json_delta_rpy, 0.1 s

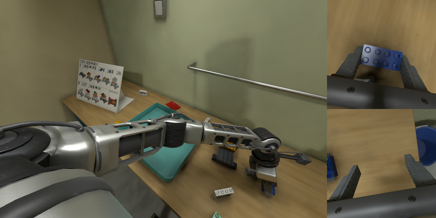R 444 -350 872, 42 0 -91, 0 -100 0, 78. L 468 -176 768, 1 -47 -88, -100 -1 0, 62. Base. Head 35 38. Camera 111 49 1245, 64 45 -62, 57 -82 0

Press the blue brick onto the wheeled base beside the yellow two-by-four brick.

{"left": {"position": {"x": 0.0, "y": 0.1, "z": 1.0}, "rotation": {"roll": 0.0, "pitch": 0.0, "yaw": 0.5}, "grip": 0.48}}
